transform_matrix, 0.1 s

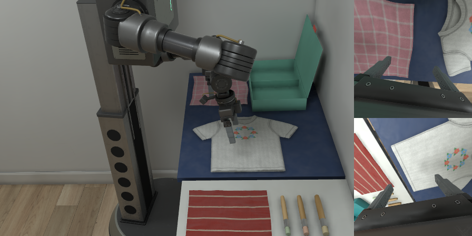R 399 -181 147, 20 -6 -98, -4 100 -7, 110. L 263 176 94, 0 0 -100, 0 -100 0, 110. Base. Camera 579 -1413 1093, -25 78 -57, 97 24 -9
right matrix: -0.978 -0.043 0.205 0.399 -0.056 0.997 -0.058 -0.181 -0.202 -0.068 -0.977 0.147; gripper: 0.110
left matrix: 1.000 0.000 0.000 0.263 0.000 -1.000 0.000 0.176 0.000 0.000 -1.000 0.094; gripper: 0.110
base: 0.000 0.000 0.000

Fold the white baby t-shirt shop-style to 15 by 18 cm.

right matrix: -0.914 0.382 0.138 0.393 0.380 0.924 -0.043 -0.194 -0.144 0.014 -0.990 0.132
base: 0.000 0.000 -0.001
